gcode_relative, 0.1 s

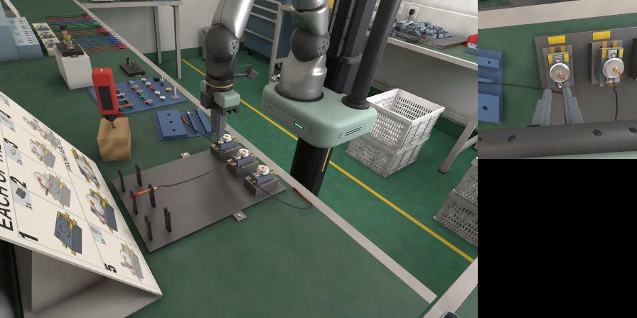R 401 66 90, 0 0 -100, 0 100 0, 15. Base. Camera 772 632 503, -50 -63 -60, -82 57 8

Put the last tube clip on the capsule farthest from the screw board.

G91 G1 X-2.6 Y-18.6 Z0.5 A0.0 B-0.1 C-1.3 S15.0
